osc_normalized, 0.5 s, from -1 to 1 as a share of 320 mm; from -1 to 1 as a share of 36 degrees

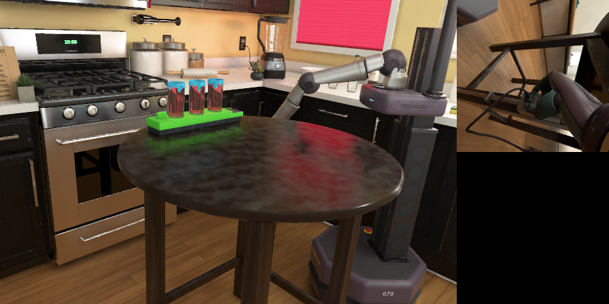R 565 -22 602, 50 44 -75, -64 77 2, 9, tips 15 30 124, 15 64 125, 6 45 62, -10 43 56, -22 42 51. Base. Camera 827 1598 1308, -6 -94 -33, -100 4 6

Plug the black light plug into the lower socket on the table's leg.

[-0.005, -0.006, 0.000, 0.000, 0.000, 0.000, 1.00, 0.000, 0.000, 0.000, 0.000, 0.000, 0.000, 0.000, 0.000, 0.000, 0.000, 0.000, 0.000, 0.000, 0.000, 0.000, -0.001, -0.001, -0.002]
